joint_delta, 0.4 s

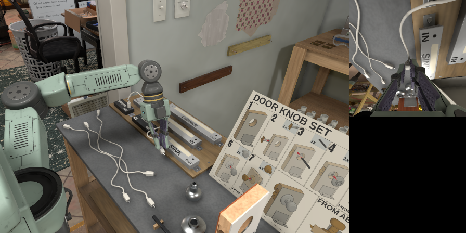R joints -80 104 81 101 55 91 -104, 650 149 74, -6 -33 -94, 99 -17 0, 12. Torso joints 567. Base. Camera 220 -404 659, 55 62 -56, 77 -64 4

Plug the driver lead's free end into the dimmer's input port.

R520549494482578546624488 B500500500
